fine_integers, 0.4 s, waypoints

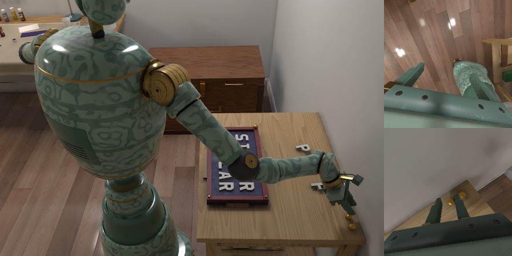R 254 -800 58, 9 -60 -79, -99 -13 -1, 30. L 349 383 74, 0 0 -100, 0 -100 0, 110. Base. Camera -613 -767 1055, 62 43 -65, 53 -84 -5
25447,-79953,5845,19764,-17387,6807,2991,34875,38289,7355,-31412,-12,8,11000,0,0,0

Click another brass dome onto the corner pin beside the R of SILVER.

25354,-80181,1793,19691,-17353,6732,2991,34874,38313,7335,-31416,-12,8,11000,16,-2,2
